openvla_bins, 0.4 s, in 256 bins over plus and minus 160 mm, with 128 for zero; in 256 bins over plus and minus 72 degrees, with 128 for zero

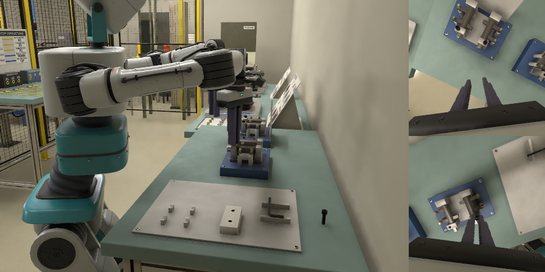R 95 14 1139, 0 96 28, -66 21 -72, 11. L 40 -94 1427, 0 96 28, 40 26 -88, 34. Base. Camera 1282, 0 -96 -28

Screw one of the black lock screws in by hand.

128 128 128 128 212 152 0 128 128 128 128 128 128 68 128 128 128
